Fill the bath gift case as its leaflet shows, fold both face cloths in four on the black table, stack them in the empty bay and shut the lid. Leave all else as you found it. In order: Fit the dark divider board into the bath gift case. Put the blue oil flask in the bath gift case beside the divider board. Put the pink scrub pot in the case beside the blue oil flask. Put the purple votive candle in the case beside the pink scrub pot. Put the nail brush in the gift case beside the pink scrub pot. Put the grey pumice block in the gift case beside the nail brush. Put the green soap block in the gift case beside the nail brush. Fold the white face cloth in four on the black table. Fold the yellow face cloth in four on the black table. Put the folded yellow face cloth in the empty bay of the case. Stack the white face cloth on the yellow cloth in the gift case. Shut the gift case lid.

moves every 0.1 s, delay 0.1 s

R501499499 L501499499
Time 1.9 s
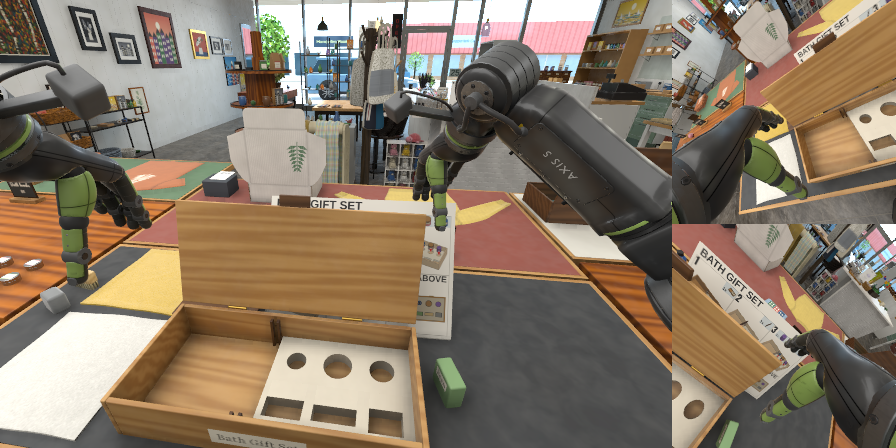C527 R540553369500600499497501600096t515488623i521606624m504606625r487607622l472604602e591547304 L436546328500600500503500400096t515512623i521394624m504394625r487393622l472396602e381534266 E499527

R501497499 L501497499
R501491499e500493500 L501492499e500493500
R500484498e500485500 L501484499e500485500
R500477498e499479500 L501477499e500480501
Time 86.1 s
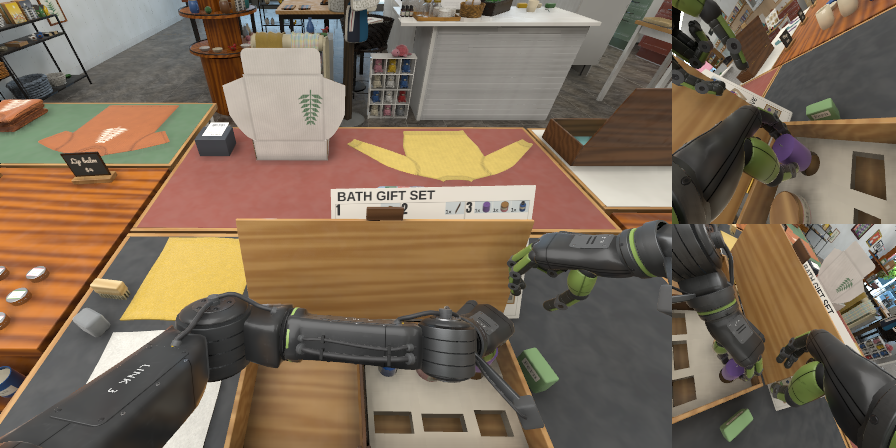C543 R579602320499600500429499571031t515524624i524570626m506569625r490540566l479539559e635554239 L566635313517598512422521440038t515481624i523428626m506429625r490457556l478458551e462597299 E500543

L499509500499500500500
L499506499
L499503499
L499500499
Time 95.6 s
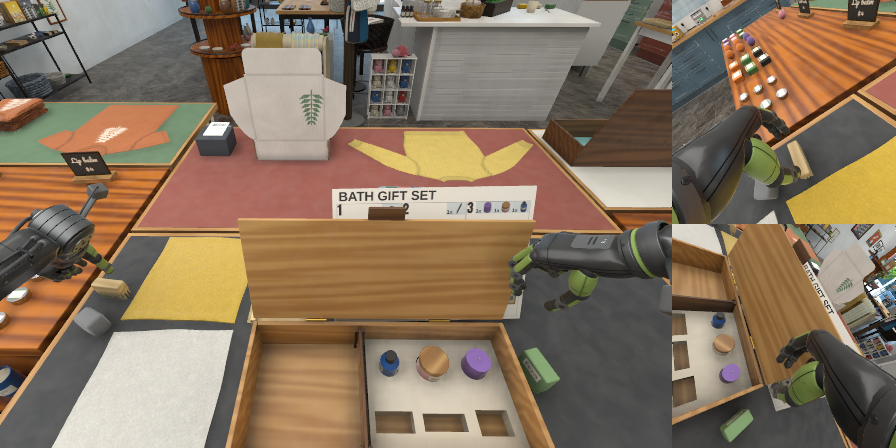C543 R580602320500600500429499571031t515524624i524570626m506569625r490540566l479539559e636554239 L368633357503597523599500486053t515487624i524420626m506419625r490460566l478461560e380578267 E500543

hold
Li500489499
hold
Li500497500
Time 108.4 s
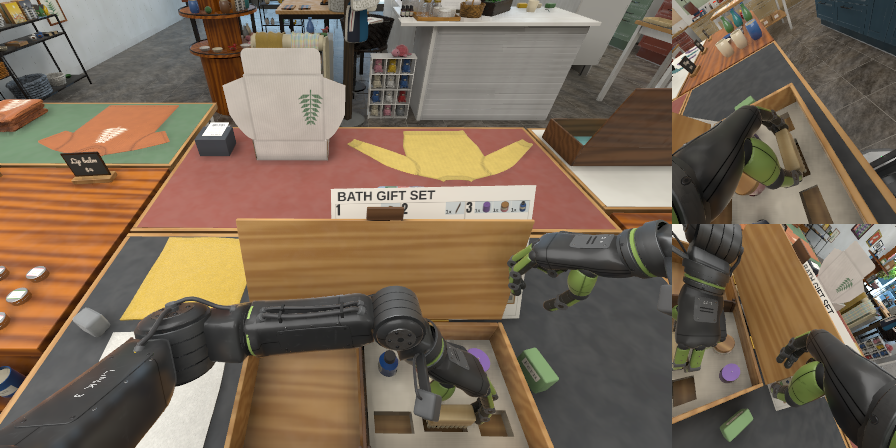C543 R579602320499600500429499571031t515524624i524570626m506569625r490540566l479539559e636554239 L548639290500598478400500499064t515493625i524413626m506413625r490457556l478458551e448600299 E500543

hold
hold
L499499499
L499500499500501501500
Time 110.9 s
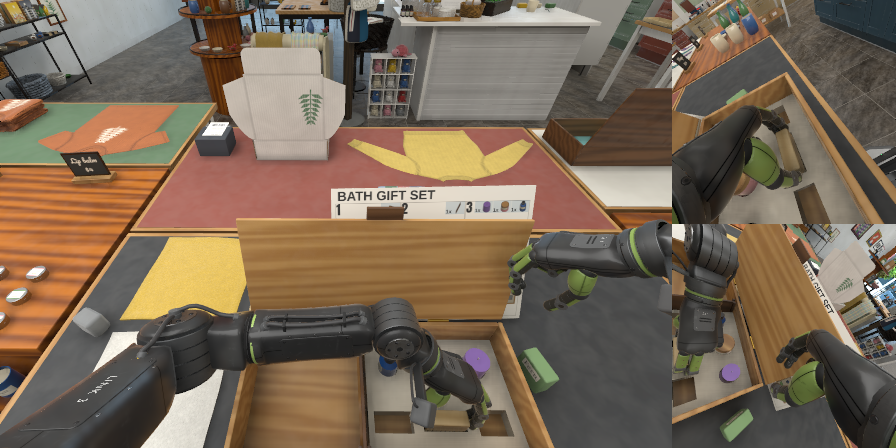C543 R579602320499600500429499571031t515524624i524570626m506569625r490540566l479539559e636554239 L548646290499597478400499500064t514493625i524414626m507414625r490457556l478458551e449602298 E500543

Lt501486499i499506500m499507499
Lt500501500i500501500m500501500
Lt500502500i500498500m500498500
Lt500504500i500496500m501496500
Lt500505500i500494500m500493500r500501502l500501501
Li500495500r500503503l500500503
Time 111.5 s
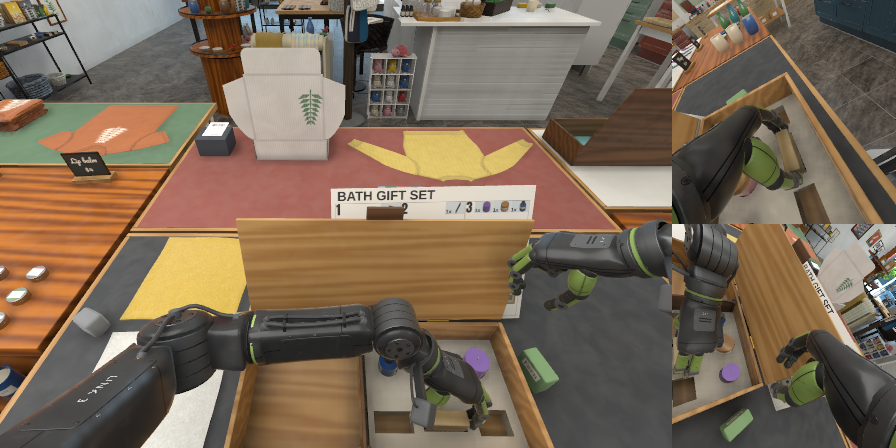C543 R579602320499600500429499571031t515524624i524570626m506569625r490540566l479539559e636554239 L548646290499597478400499500071t514497624i524411626m507411625r490457556l478458551e449602298 E500543

Lt500502500m499497500r500502506l500501504
Lr500501504l501503504
L499496500r500500503l501502505
L499493500r500500502
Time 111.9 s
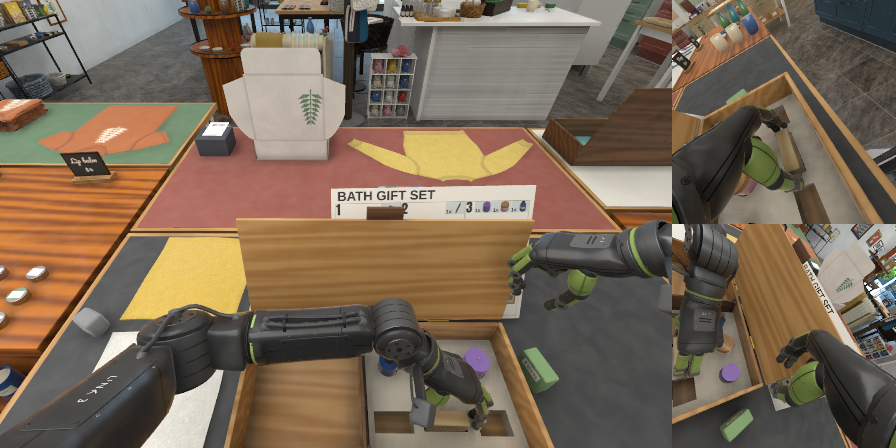C543 R579602320499600500429499571031t515524624i524570626m506569625r490540566l479539559e636554239 L548646290499597478400499500078t514500624i524407626m506406625r490460561l478461556e449601298 E500543

L499486499r500500502
L499477498r500500502l500500502
L496468499r500500502
L492461501500499500500r500500502
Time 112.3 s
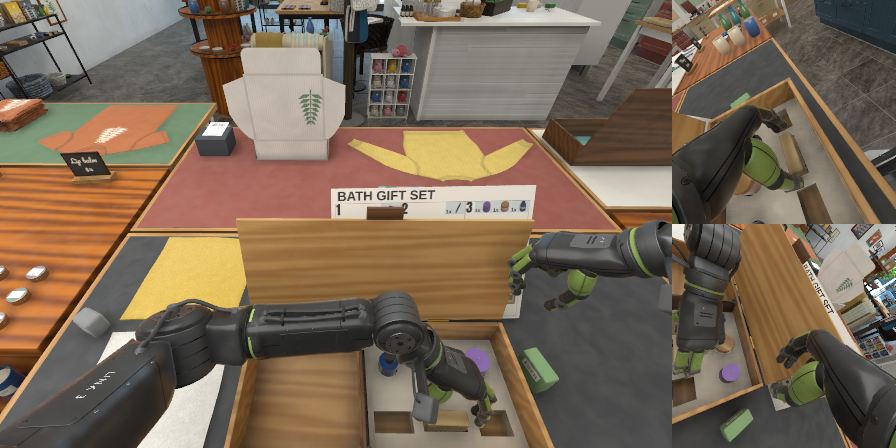C543 R579602320499600500429499571031t515524624i524570626m506569625r490540566l479539559e636554239 L547639290499597478400499500078t514500624i524407626m506406625r490460564l478461559e448598300 E500543

L479466504501497500500r500500502
L462480508501494499500
L449493511501492499500
L445498512501491499500
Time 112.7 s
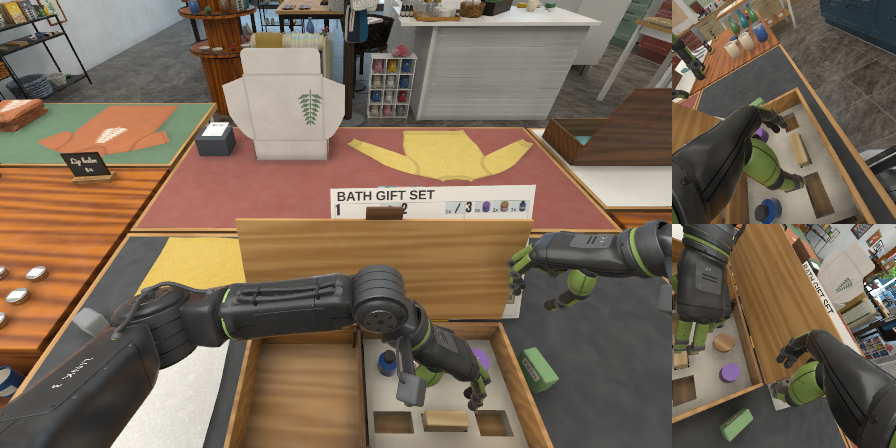C543 R579602320499600500429499571031t515524624i524570626m506569625r490540566l479539559e635554239 L536628293501598479400500493078t514500624i524407626m506406625r490460566l478461560e433595301 E500543

L445499513501491499500
L446500513502491499500
L447500512502491499500
L446500512501491499500e448487474
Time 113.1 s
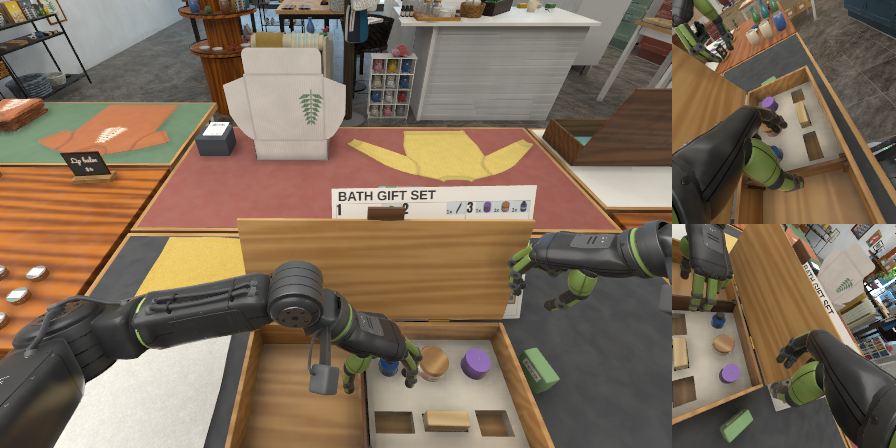C543 R579602320499600500429499571031t515524624i524570626m506569625r490540566l479539559e636554239 L513628299506598482402502479078t514500624i524407626m506406625r490460566l478461560e409593292 E500543

L445500512501492499500e450484470
L445500512502492499500e453481467
L446500512502491499500
L446500513502491499500
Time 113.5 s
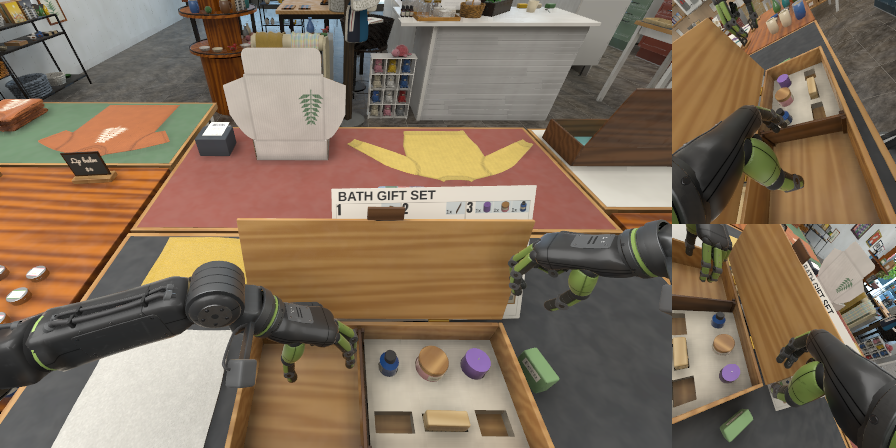C543 R579602320499600500429499571031t515524624i524570626m506569625r490540566l479539559e636554239 L489628304510599486406505467078t514500624i524407626m506406625r490460566l478461560e388585277 E500543

L447500513501491499500
L446500513501491499500
L446500512501491500500
L446500513501490501500
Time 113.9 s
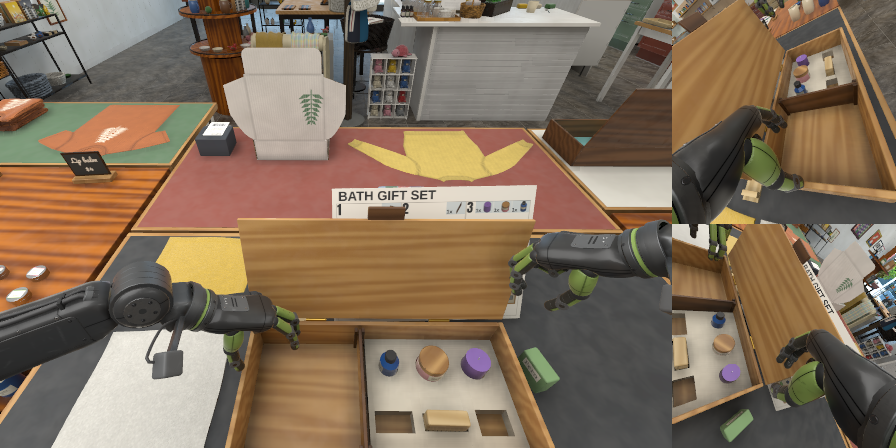C543 R580602320499600500429499571031t515524624i524570626m506569625r490540566l479539559e636554239 L466628310513599490411507454078t514500624i524407626m506406625r490460566l478461560e375575261 E500543

L447501514501490502500
L447502513500490503500
L448503513499490504500
L448503514499490505500
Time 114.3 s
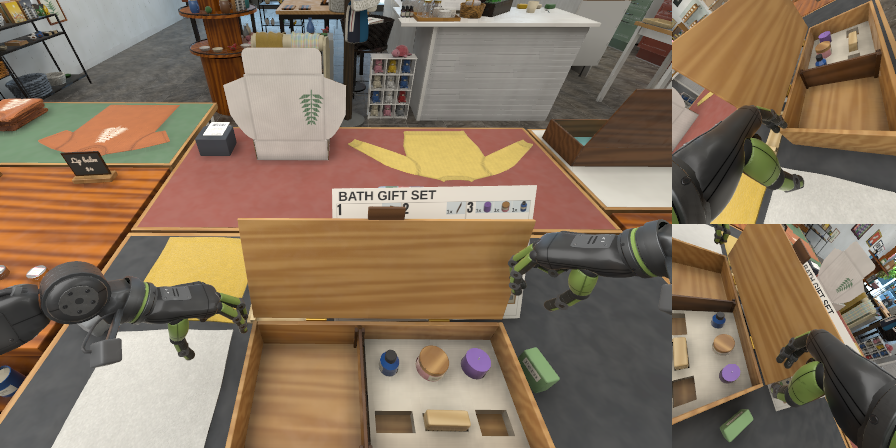C543 R580602320499600500429499571031t515524624i524570626m506569625r490540566l479539559e636554239 L443629316512599492419505441078t514500624i524407626m506406625r490460566l478461560e371566250 E500543

L448502514499489505500
L447502514499489504500
L447502514499490504500
L448502513499490505500
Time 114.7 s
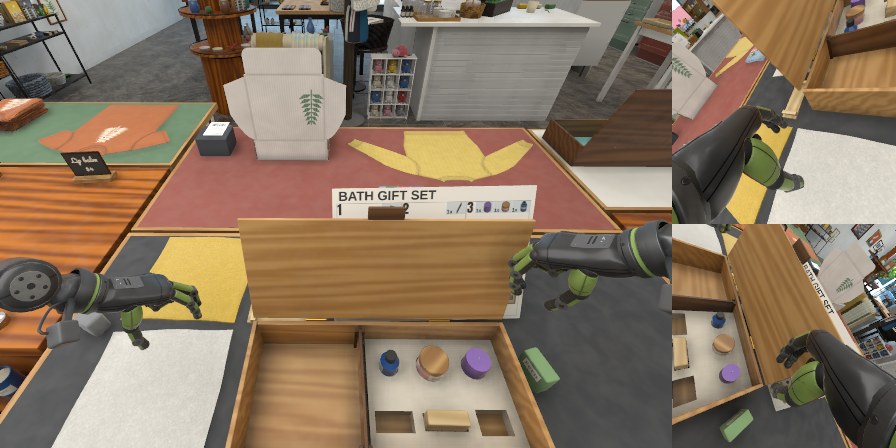C543 R580602320499600500429499571031t515524624i524570626m506569625r490540566l479539559e636554239 L420630323507599492429499429078t514500624i524407626m506406625r490460566l478461560e369562245 E500543

L448503513499489505500
L448503514499489505500
L448502514499490505500
L448502514500490505500
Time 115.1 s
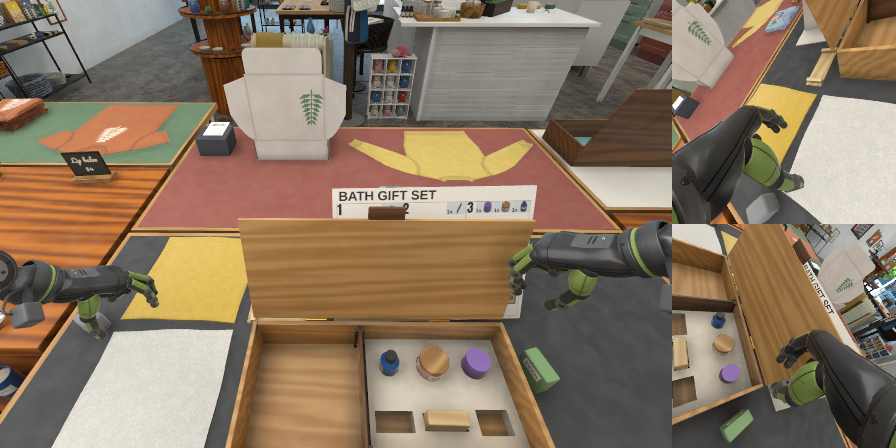C543 R580602320500600500429499571031t515524624i524570626m506569625r490540566l479539559e636554239 L397632329501600490442493419078t514500624i524407626m506406625r490460566l478461560e369561245 E500543

L449502514500490504500
L452502513499490504500
L460501511499491504500
L472500507500494503500e501501509
